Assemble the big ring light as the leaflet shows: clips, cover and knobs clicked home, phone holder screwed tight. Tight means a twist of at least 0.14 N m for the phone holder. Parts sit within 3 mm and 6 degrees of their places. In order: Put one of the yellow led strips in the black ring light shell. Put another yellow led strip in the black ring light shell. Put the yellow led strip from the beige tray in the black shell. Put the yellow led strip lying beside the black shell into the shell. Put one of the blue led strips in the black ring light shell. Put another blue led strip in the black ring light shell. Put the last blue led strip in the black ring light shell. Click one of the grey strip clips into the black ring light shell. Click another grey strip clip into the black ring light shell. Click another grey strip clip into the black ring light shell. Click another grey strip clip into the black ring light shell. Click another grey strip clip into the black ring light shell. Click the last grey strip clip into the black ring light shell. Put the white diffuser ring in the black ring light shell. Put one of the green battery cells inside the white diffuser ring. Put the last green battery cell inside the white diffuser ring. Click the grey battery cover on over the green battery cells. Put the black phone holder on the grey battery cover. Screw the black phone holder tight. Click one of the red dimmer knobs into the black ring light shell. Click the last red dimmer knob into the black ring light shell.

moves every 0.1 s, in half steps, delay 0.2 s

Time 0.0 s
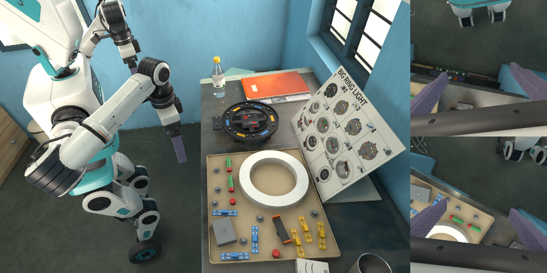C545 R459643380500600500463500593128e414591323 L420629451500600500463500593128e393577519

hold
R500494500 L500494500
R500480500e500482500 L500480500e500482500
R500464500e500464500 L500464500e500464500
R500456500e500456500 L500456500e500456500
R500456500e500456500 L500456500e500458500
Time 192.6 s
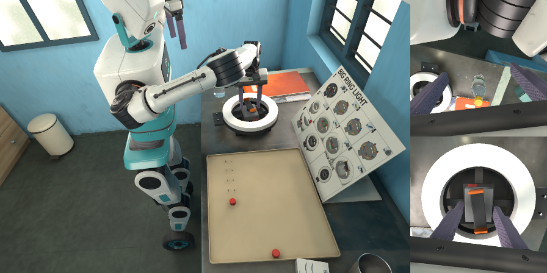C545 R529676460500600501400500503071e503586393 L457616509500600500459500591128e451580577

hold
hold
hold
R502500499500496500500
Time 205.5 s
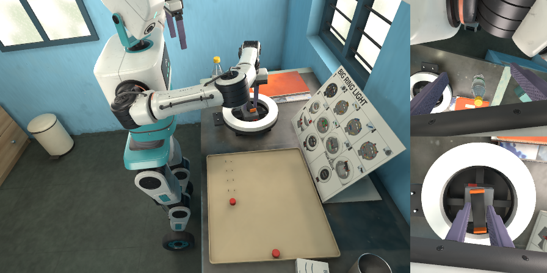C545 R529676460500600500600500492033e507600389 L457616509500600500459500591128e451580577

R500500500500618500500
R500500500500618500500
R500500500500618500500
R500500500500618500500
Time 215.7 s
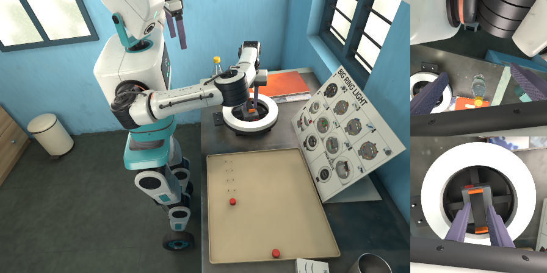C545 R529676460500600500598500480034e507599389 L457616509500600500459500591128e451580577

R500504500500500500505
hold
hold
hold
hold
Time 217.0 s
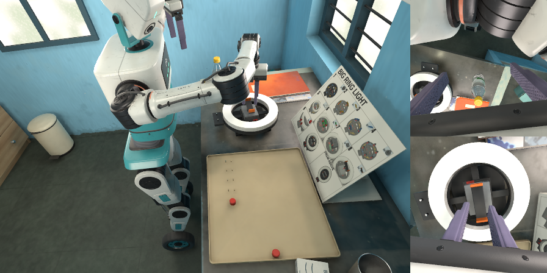C545 R528668457501600500598499479039e506595387 L457616509500600500459500591128e451580577

R468520385498500501496e469502393
R466524382e459506392
R466526382498500501494e449512392
R468526381e440516398
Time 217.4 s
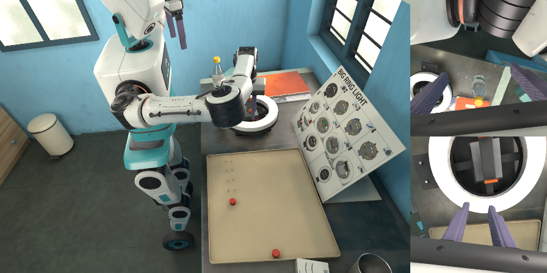C545 R522670433501600500598499479041e501594365 L457616509500600500459500591128e451580577

R468526381e431518402
R466526382
R466524382498500501497
R468524381498500501507
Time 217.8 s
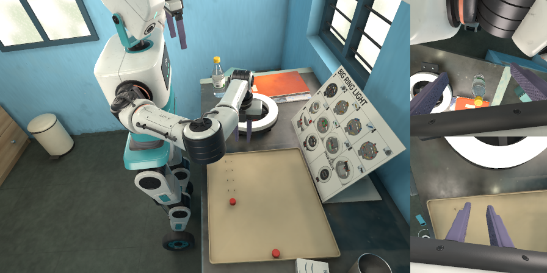C545 R515675407501600500598499479033e488598341 L457616509500600500459500591128e451580577

R468526381
R466526382
R468524385
R471526396
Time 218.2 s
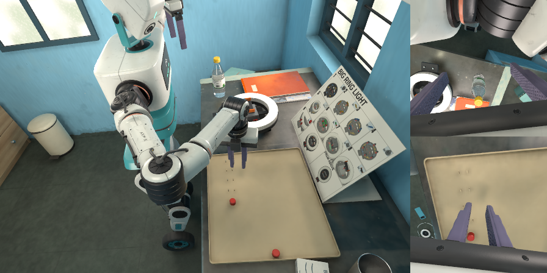C545 R507681381500600500598500479030e466605323 L457616509500600500459500591128e451580577

R475528412498500501503
R482528439
R492526464498500501495
R497516485
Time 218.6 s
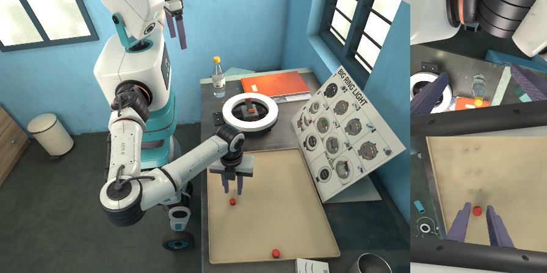C545 R502687360500600501598500479033e444611315 L457616509500600500459500591128e451580577

hold
R500500500499502498505
hold
R500500500500500500500
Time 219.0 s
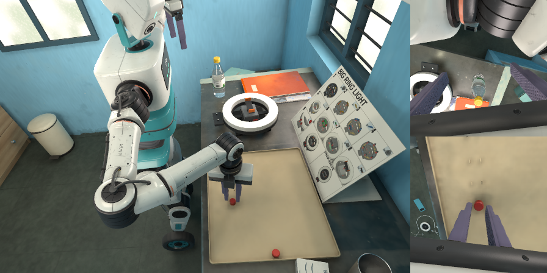C545 R501690357500600500598500479028e440612314 L457616509500600500459500591128e451580577

hold
hold
R500512500
R500524500
R500528500
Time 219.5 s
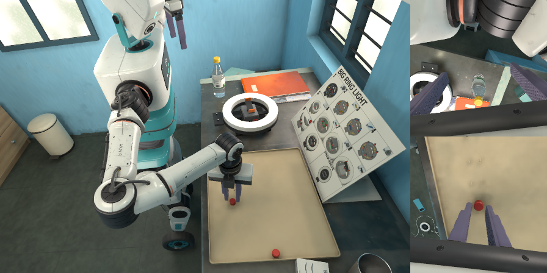C545 R501690357500600500598500479028e440612314 L457616509500600500459500591128e451580577

R502522499
R500512500
hold
hold
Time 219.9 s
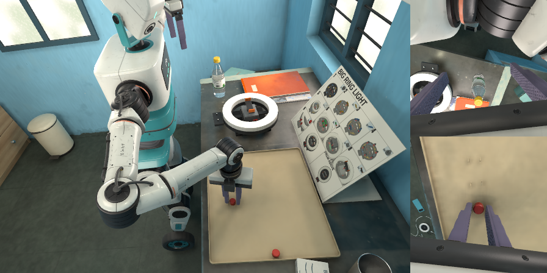C545 R501695357500600500598500479028e441612314 L457616509500600500459500591128e451580577

R500500500500500500472
hold
hold
hold
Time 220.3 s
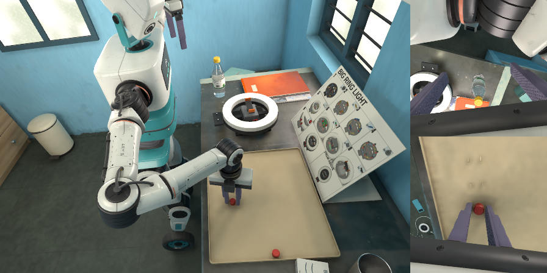C545 R501695357500600500598500479028e441612314 L457616509500600500459500591128e451580577

hold
hold
R500484507
R499468520500502500500
R497466551500512500500
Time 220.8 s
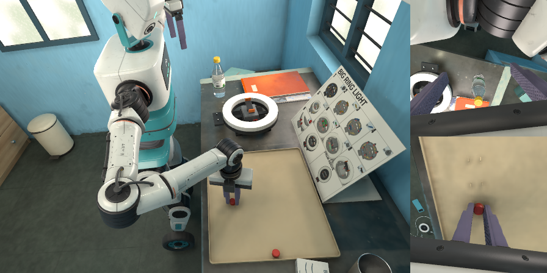C545 R501695357500600500598500479020e441612314 L457616509500600500459500591128e451580577

R494470582500522500500
R493474605500530500500e578474521
R491478616501532502500e597470530
R489478617501534502500e603472543
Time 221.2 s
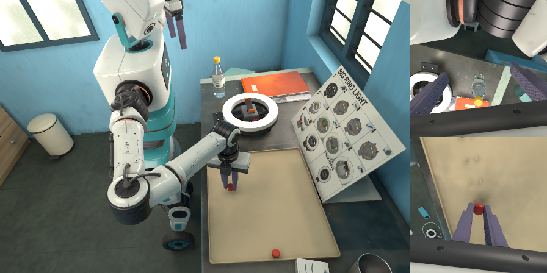C545 R500688371500600500595499468020e447611316 L457616509500600500459500591128e451580577

R489480620503534500500e606474553
R490478622502534499500e608472566
R490480622503534500500e605472583
R489480620503534500500e595474594
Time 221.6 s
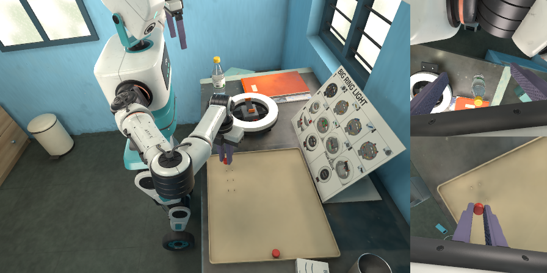C545 R498683397500600499583499445020e470604325 L457616509500600500459500591128e451580577

R492476621503536500500e586476601
R492478621503536500500e575476614
R491480619502534499500
R491478619502534499500
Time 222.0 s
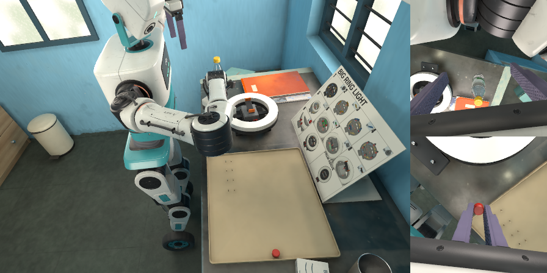C545 R495678423500600499566500425020e492598346 L457616509500600500459500591128e451580577

R489478617503534500500
R491484609503530500500
R492494593502524499500
R496504564502516499500
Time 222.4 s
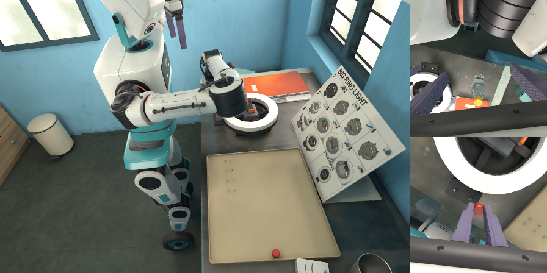C545 R493674449500600499545500411020e503594373 L457616509500600500459500591128e451580577

R498512538503508500500
R500510517
hold
hold
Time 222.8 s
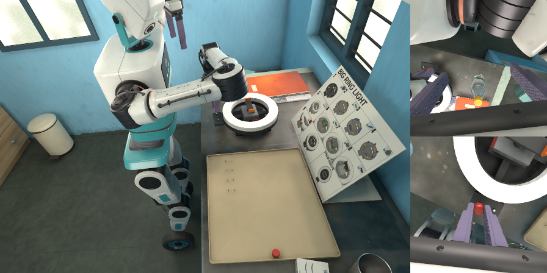C545 R491675461500600500536500407020e506594388 L457616509500600500459500591128e451580577

hold
R502510499500502500500
R500522497
R499526498
R500524500
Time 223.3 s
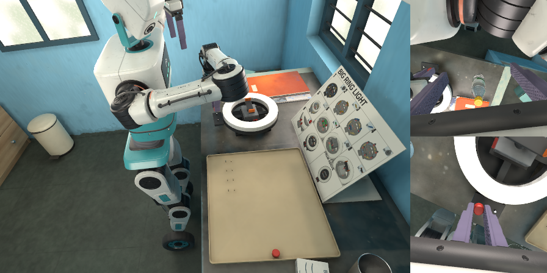C545 R492676462500600500535500406020e506595389 L457616509500600500459500591128e451580577

R501522502
R500522500
R500514500499500498500
hold
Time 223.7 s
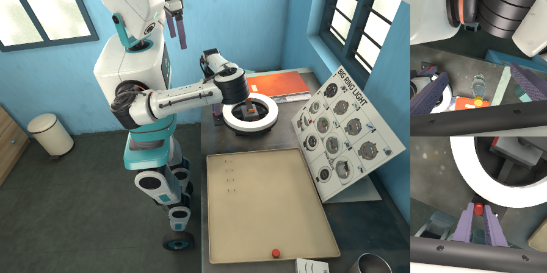C545 R492681461500600500535500406020e506598389 L457616509500600500459500591128e451580577

hold
R500502500
R500498500e499492498
R500496500
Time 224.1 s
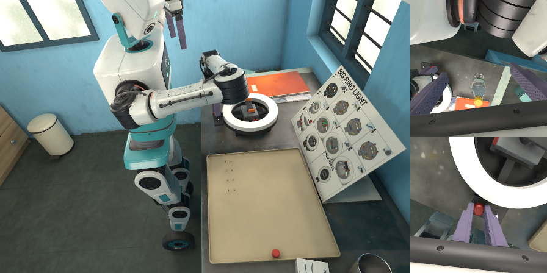C545 R492682461500600500535500406020e506598390 L457616509500600500459500591128e451580577

hold
hold
R500496500500500500514
R500496500500500500508
hold
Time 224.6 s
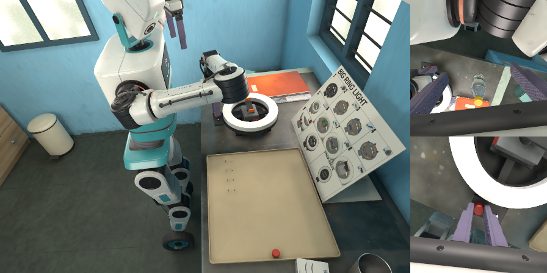C545 R492682461500600500535500406020e506597390 L457616509500600500459500591128e451580577

hold
hold
hold
hold
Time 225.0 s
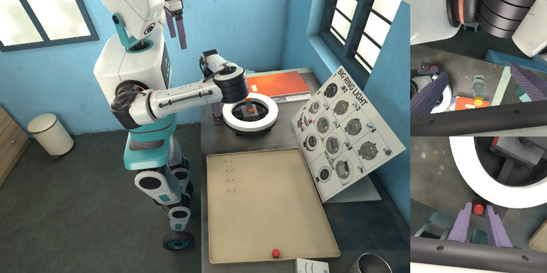C545 R492681461500600500535500406028e506597390 L457616509500600500459500591128e451580577

hold
R500486500
R502474499
R505468487
R507470468500496503500
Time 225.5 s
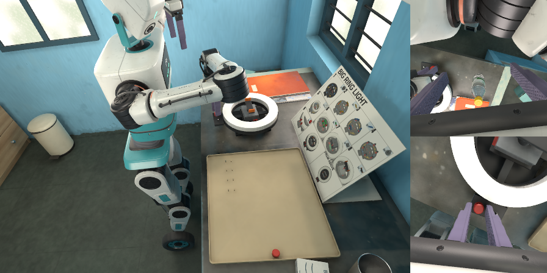C545 R492679461500600500535500406028e506596390 L457616509500600500459500591128e451580577

R515482434499488506500
R523498401497480507500
R528508380494476509500
R530512372492474510500
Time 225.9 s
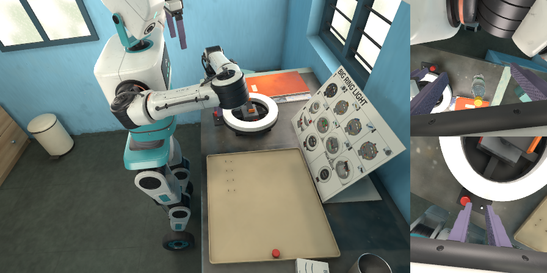C545 R494674451498600499541500409028e505594381 L457616509500600500459500591128e451580577

R530514369492474510500e457514393
R530516369494474509500e451512405
R530514369493472507500
R531514366490472507500
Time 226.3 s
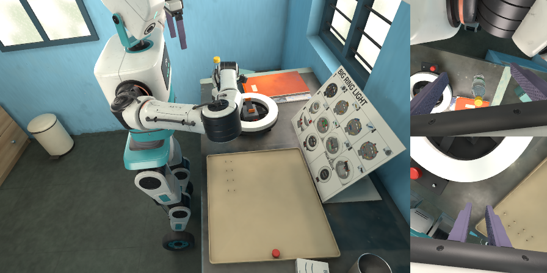C545 R501677423491599495558501418028e498598356 L457616509500600500459500591128e451580577

R532514368490472507500
R532514368490472507500
R533514367490472507500e452510456
R535514365487474506500e452502460
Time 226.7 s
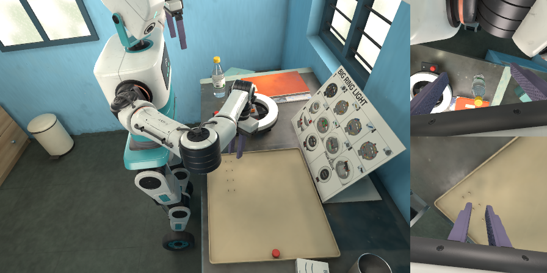C545 R508680394488598487574501432028e485601338 L457616509500600500459500591128e451580577

R536512367489474505500
R535512368489472505500
R535512365488472504500
R536512367488472504500
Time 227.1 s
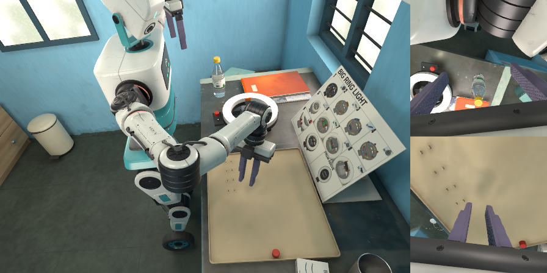C545 R515683365486597478586501448028e474603328 L457616509500600500459500591128e451580577

R538512366487472502500
R537512369487472502500e480504489
R536510377488474501500e481500491
R533508391490478500500
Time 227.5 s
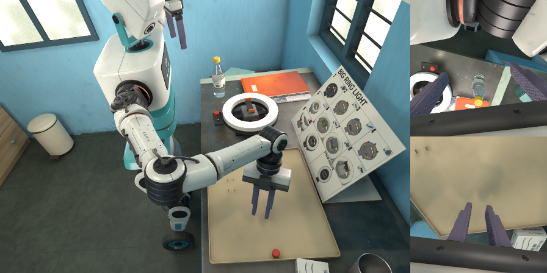C545 R522686336488594468595501467028e466606323 L457616509500600500459500591128e451580577

R525506417490484500500
R518504446493488500500
R512502472
hold
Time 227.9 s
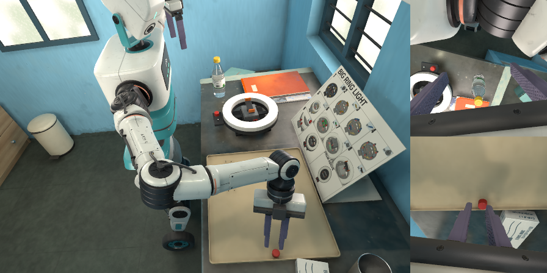C545 R528688315492592461598501481028e463607321 L457616509500600500459500591128e451580577

hold
hold
R501498502499500498500
hold
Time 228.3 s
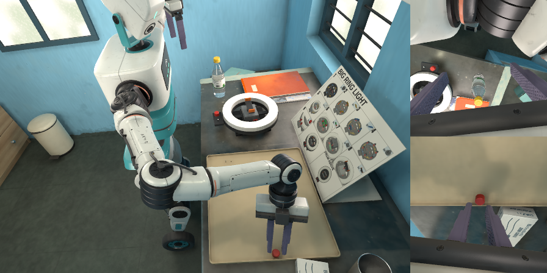C545 R529688312493591460599501483028e463607321 L457616509500600500459500591128e451580577

R500508500
R502520499
R502526499
R500524500
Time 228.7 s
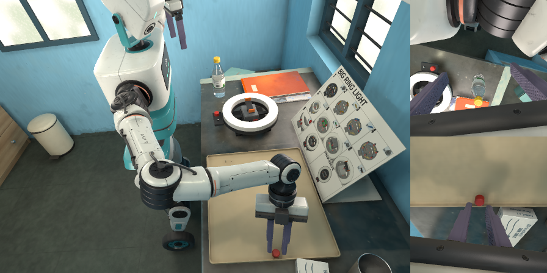C545 R529689313493591460599500483028e463607321 L457616509500600500459500591128e451580577

R501518502
hold
R500502500
R500500500500498500472
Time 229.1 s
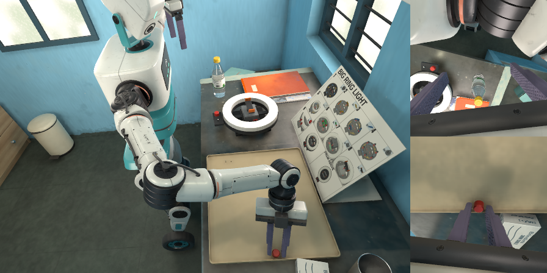C545 R529694313493591460599500483028e465609322 L457616509500600500459500591128e451580577

hold
R500500500500500500500
hold
hold
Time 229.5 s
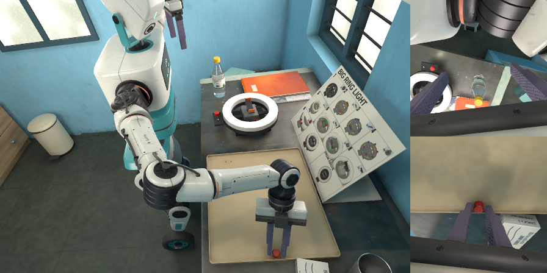C545 R529694313493591460599500484028e465609322 L457616509500600500459500591128e451580577

hold
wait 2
R499484508
R494468523500502500500
R486466556500508500500
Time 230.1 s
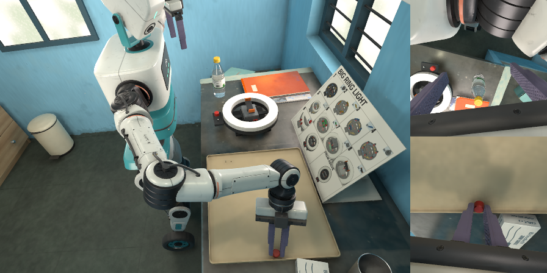C545 R529694312493591460599500483020e465609322 L457616509500600500459500591128e451580577

R477476589500514500500
R472482610500518500500e531488517
R467486621501522502500e540486523
R465488625501522502500e548486530
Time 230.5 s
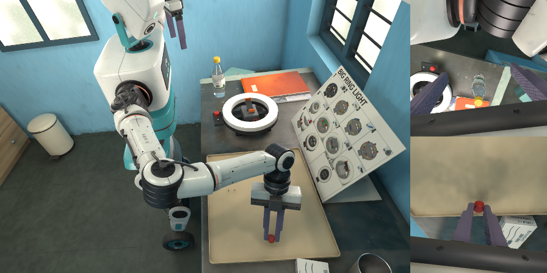C545 R526688324492591460598499478020e465607322 L457616509500600500459500591128e451580577

R466488626501520502500
R468486625501520502500
R466488626501522502500
R466488626501522502500
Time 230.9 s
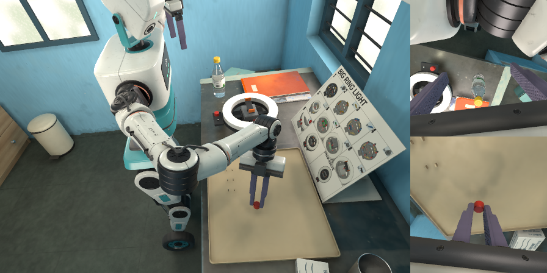C545 R519685351486591461593499464020e475604328 L457616509500600500459500591128e451580577

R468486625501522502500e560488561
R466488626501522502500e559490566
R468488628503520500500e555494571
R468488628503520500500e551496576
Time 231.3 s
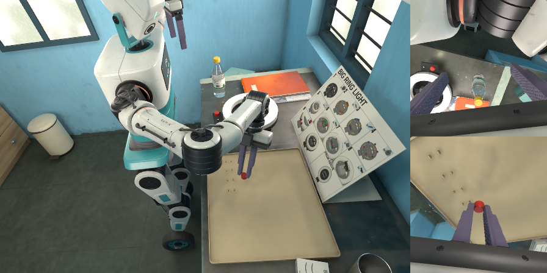C545 R512681378480591464586499449020e488603340 L457616509500600500459500591128e451580577

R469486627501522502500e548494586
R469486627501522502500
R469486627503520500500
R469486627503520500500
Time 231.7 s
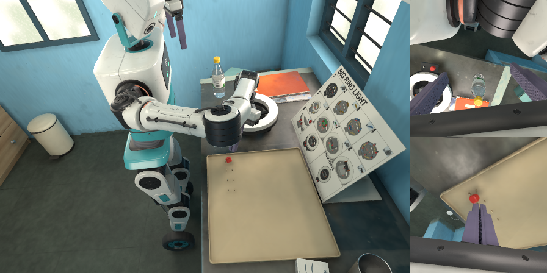C545 R504678406474591467577499437000e499601358 L457616509500600500459500591128e451580577

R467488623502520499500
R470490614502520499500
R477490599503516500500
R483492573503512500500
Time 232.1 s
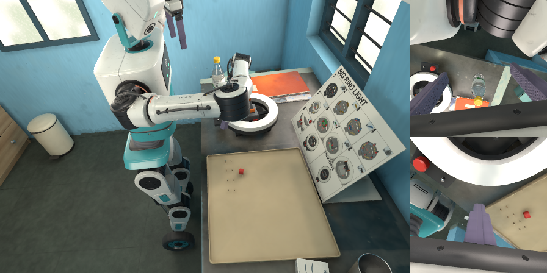C545 R497675433470591472567499426000e506601379 L457616509500600500459500591128e451580577

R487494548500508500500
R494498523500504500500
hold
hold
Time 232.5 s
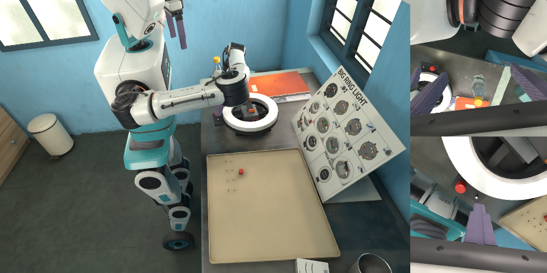C545 R493674450467591475559499419000e507601393 L457616509500600500459500591128e451580577

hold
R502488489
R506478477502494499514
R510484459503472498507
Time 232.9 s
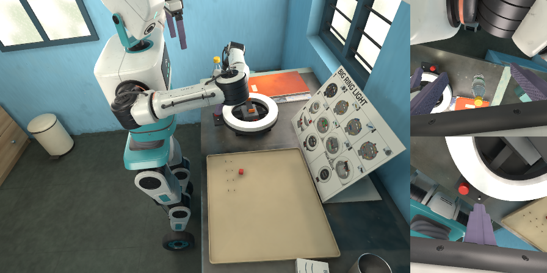C545 R493674451467591475559500419000e507602394 L457616509500600500459500591128e451580577

R514498444503450498510
R518506439503442498500
R518510439503440498500e496492466
R516512440503438498510
